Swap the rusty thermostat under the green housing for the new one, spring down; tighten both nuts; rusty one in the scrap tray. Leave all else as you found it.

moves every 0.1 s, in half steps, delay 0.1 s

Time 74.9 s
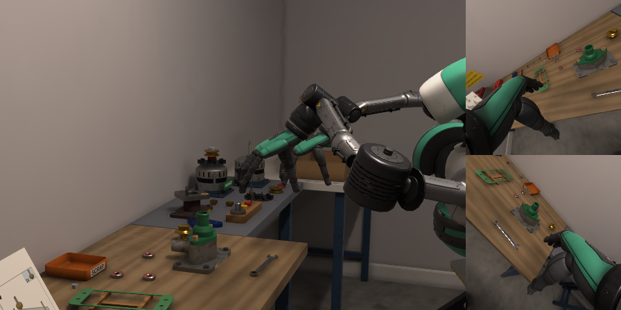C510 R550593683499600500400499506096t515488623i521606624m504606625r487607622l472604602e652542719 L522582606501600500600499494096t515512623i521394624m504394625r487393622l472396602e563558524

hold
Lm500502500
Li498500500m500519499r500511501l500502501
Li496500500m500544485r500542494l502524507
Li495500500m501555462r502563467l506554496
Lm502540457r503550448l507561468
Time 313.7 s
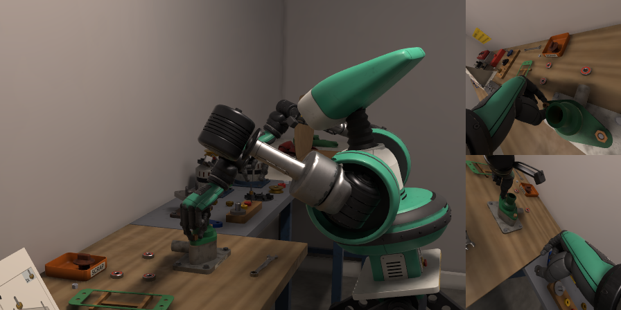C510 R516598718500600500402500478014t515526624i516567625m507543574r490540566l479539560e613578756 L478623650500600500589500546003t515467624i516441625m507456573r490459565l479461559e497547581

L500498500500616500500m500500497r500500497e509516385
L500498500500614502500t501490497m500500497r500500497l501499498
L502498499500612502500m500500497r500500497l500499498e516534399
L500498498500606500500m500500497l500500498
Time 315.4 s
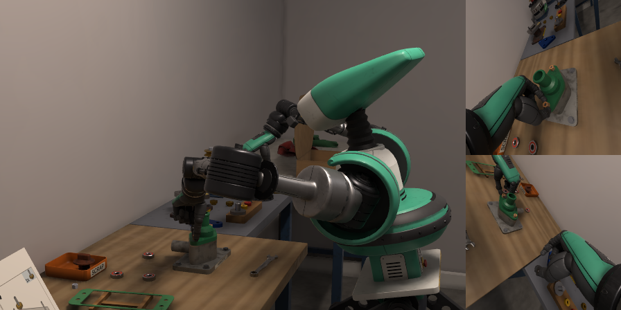C510 R516598718500600500402500478014t515526624i516567625m507543574r490540566l479539560e613578756 L478623650500600501527500404004t516467623i516439625m507456567r491460559l479460554e501561545

L500498498500438500500t500499500
L502498499502422500500t499502501i499498501m499500507r499500507l500501506
L502500500500408500500t500498500i500502500m499500506r499500506l500501505
L500498502500396500500t499503501i499498501m500500506r500499504l500500504
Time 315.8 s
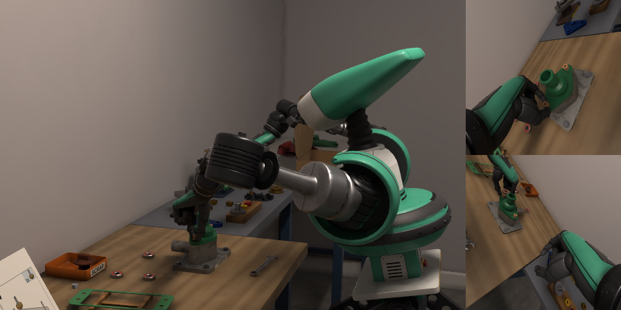C510 R516598718500600500402500478014t515526624i516567625m507543574r490540566l479539560e613578756 L478623650501600500568500427005t515467624i516438625m506457571r490460563l479461557e502556548

L500498502502392500500t500502501m500500502r500500502e485464587
L500500500502392500500t500503501
L500500500500390500500e490474609
L502500500500390500500
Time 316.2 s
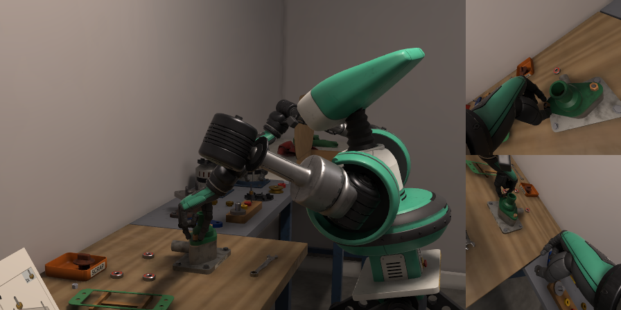C510 R516598718500600500402500478014t515526624i516567625m507543574r490540566l479539560e613578756 L478623650500600501600500495008t515469625i515437626m506457574r490460566l478461559e498549564

L502500500500392500500e496498602
L502502500500394498500t500496500i500503500
L502500500499418498500t500496499i500503499
L504500499499454498500t501492498i501507498m500500499r500500499l501500499e501506537
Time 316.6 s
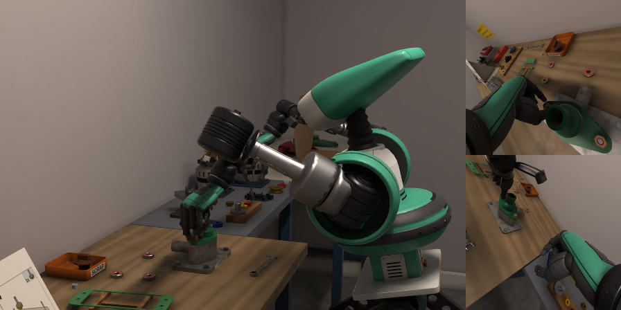C510 R516598718500600500402500478014t515526624i516567625m507543574r490540566l479539560e613578756 L477623650499600501575500566007t515469625i515438626m506457574r490460566l478461559e497548584

L502500499500518498500t501489497i502510497m500500497r500500497l501500497
L500500498500576500500t501488496i502511496
L500498498498608500500t501490497i501508497m500500497r500500497l501500497e503488418
L500498500498614500500t501489496i501509497m500500497r500500497
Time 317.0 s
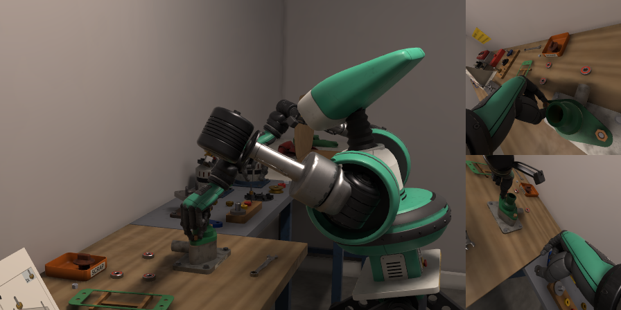C510 R516598718500600500402500478014t515526624i516567625m507543574r490540566l479539560e613578756 L478623650500600501584500555002t515466624i516442625m506457572r490460564l479461557e497549583

L500498500500614500500t501488496m500500497l500500498e508508389
L500498500500616500500m500500497r500500497l500500498
L500498500500614500500i502510497m500500497l500500498e515532395
L500498500500610500500m500500497r500499497l500499498
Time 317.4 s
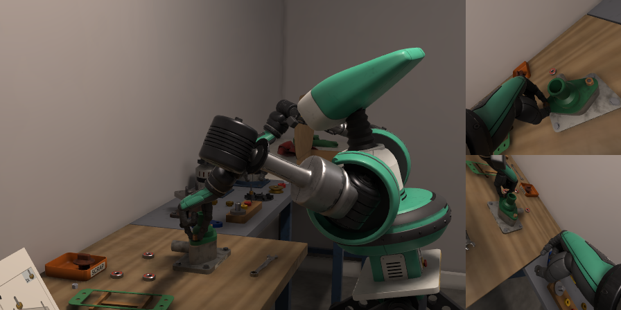C510 R516598718500600500402500478014t515526624i516567625m507543574r490540566l479539560e613578756 L478623650501600499594499465001t516465624i516441625m506456568r490460560l479461554e499550562

L500498500502602500500
L500498500502590500500t500490497m500500497r500499498l500499498e510530451
L500498500502580500500t500492498i501508497m500500498
L500498500500562500500t500497499i500503499m500500501r500500501l500500501
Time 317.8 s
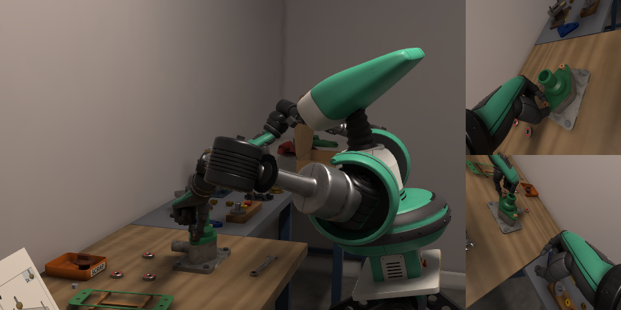C510 R516598718500600500402500478014t515526624i516567625m507543574r490540566l479539560e613578756 L478623650500600499548500413001t515465624i516441625m506456564r490459557l478459552e501557547

L500498500500538498500t500501500i500499500
L500498500500490498500i500499500
L500500498502444500500t500501500i500499500
L502500499502420500500
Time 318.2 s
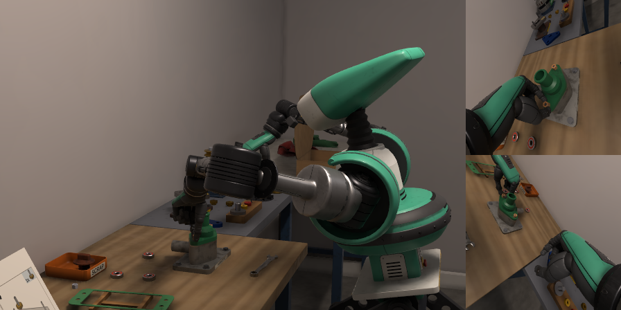C510 R516598718500600500402500478014t515526624i516567625m507543574r490540566l479539560e613578756 L478623650500600499538499408004t515466624i516439625m506456566r490459559l478459553e501560546

L502498500502408500500
L500500502500402500500
L500500502500394500500e484462583
L500498500502388500500
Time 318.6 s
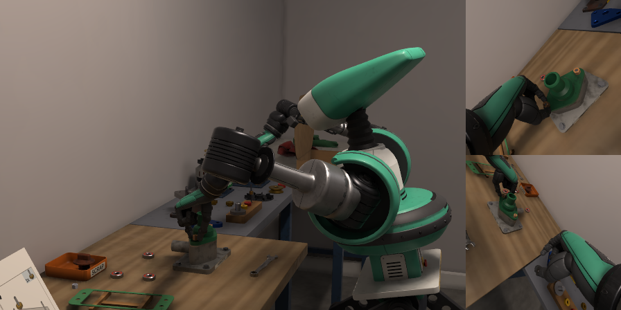C510 R516598718500600500402500478014t515526624i516567625m507543574r490540566l479539560e613578756 L478623650501600500587499452005t515467624i516438625m506456566r490459559l478459553e500554553

L500498500502386500500e490470611
L502500500500384500500
L502500500499384498500e496494610
L502502500499388498500t500501500i499501500m500500509r500500507l501502507
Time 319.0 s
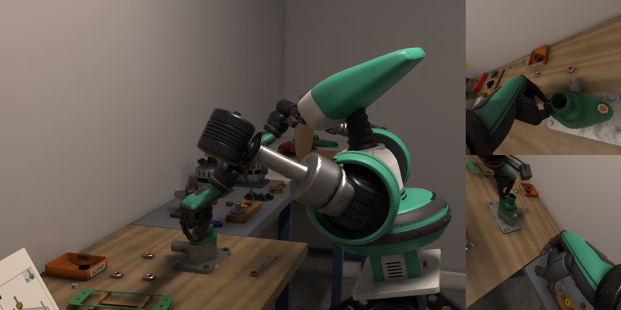C510 R516598718500600500402500478014t515526624i516567625m507543574r490540566l479539560e613578756 L478623650500600501595500532005t515468624i516439625m506456566r490459559l478459553e497548574

L500500500498414500500t500499500i499500500
L502500499498452500500t501494499i500504499m500500505r500500505l500501504
L502500499500516498500t501489497i501509497m500500497r500499498l500499498e502494492
L500500500500576498500t502487496i502511496m500500497r500500497l501500497
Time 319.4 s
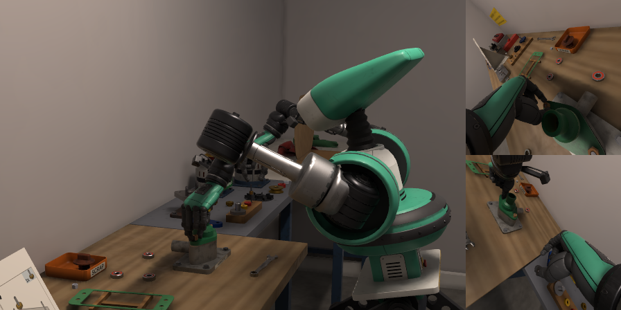C510 R516598718500600500402500478014t515526624i516567625m507543574r490540566l479539560e613578756 L478623650500600500568500573003t515467624i516441625m507457573r490460565l479461559e497550588

L500500498498608500500m500500497r500500497l501499497
L500500498498614501500m500500497r500500497l501499498e504498398
L500498500500614500500l500500498
L500498500500616500500t500489497i501509497m500500497r500500497l500500498e513522388
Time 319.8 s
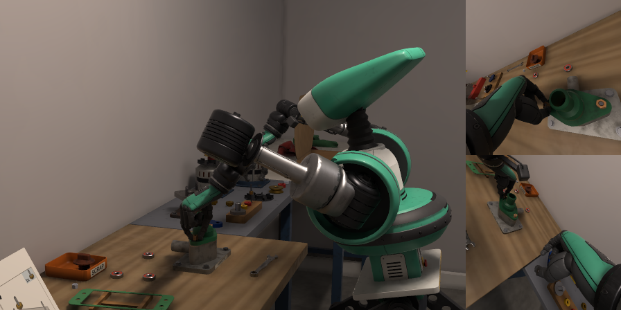C510 R516598718500600500402500478014t515526624i516567625m507543574r490540566l479539560e613578756 L478624650500600500600500506001t516465624i516442624m507456569r490459561l479460555e497549573

L500498500500614500500m500500497l500500498
L500498498500610500500m500500497r499499497l500499498e518534410
L500498500500600500500
L500498500502590500500m500499497l500499499
